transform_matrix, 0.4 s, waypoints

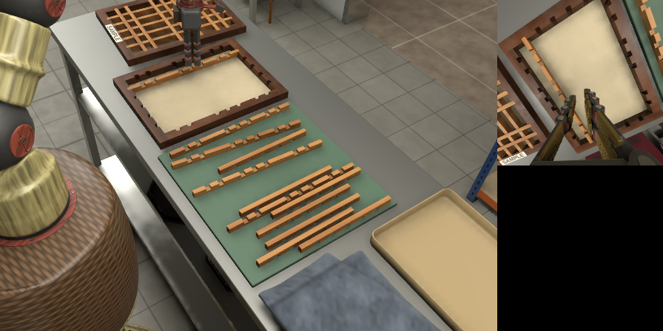R 705 252 111, -1 1 -100, -70 -71 -1, 18. Base. Camera -196 -665 1056, 53 41 -74, 64 -77 3
matrix: 0.710 -0.704 -0.005 0.705 -0.704 -0.710 0.013 0.252 -0.013 -0.006 -1.000 0.111; gripper: 0.018
base: 0.000 0.000 0.000

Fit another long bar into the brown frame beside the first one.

matrix: 0.334 -0.943 -0.002 0.683 -0.943 -0.334 0.016 0.194 -0.016 -0.003 -1.000 0.118
